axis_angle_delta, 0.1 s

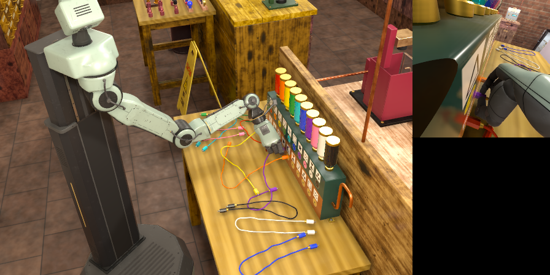R 488 568 37, 23 32 -92, 75 -66 -5, 1, tips 20 42 128, 24 69 132, 8 54 76, -14 52 67. Base. Camera 1251 -811 1331, -52 60 -61, 78 62 -6

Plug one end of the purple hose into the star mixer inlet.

position: 0.1 0.1 0.1; rotation: 0.92 -0.11 0.38 0.1; gripper: 0.0; thumb: 0.4 2.1 -1.1; index: 0.5 -2.1 -1.4; middle: 0.0 0.0 -0.1; ring: 0.0 0.0 0.1
base: 0.0 0.0 0.0
